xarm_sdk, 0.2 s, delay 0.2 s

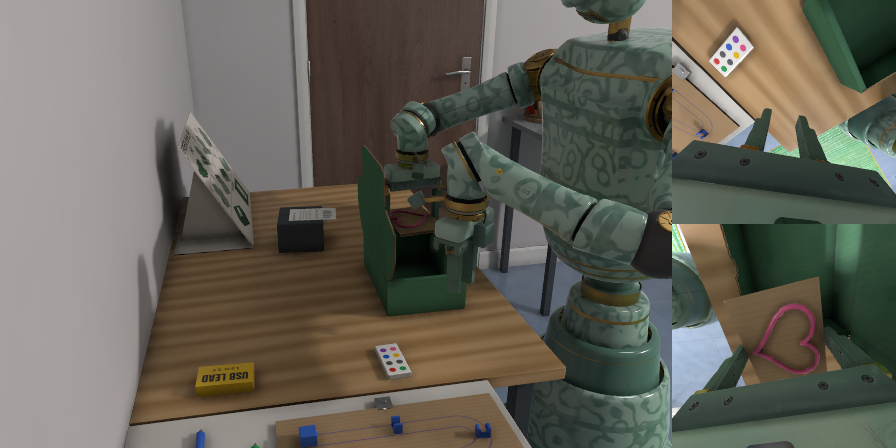R 456 -96 116, -1 -1 -100, 100 6 -1, 103. L 475 230 128, 0 0 -100, -80 -61 0, 35. Base. Camera 844 1050 595, -17 -91 -38, -98 20 -3
right.set_servo_cartesian([456.1, -96.2, 116.2, -179.6, 0.4, 93.2])
right.set_gripper_position(798)
left.set_servo_cartesian([475.1, 230.3, 127.6, -179.9, -0.1, -52.8])
left.set_gripper_position(271)
base.move(0.0, 0.0, 0.0)

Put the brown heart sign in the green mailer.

right.set_servo_cartesian([461.0, -3.2, 114.3, -180.0, 0.0, 88.3])
right.set_gripper_position(771)
left.set_servo_cartesian([475.1, 230.1, 127.7, -179.9, -0.2, -52.8])
base.move(0.1, 0.1, 0.0)
